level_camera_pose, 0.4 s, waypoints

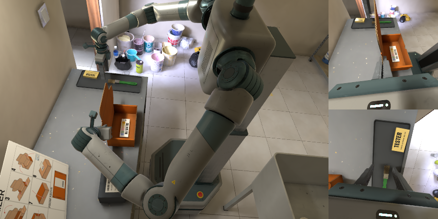R -261 923 1026, 2 100 0, 9 0 100, 69. L -184 864 588, 7 71 71, 99 -11 1, 2. Base. Camera 1012, 9 76 64, 99 -12 0
R435731506502600500509500600069 L454716397507571571599489501002 B500500500

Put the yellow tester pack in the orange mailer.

R411734521501600501510499599063 L454716397507571571599490501000
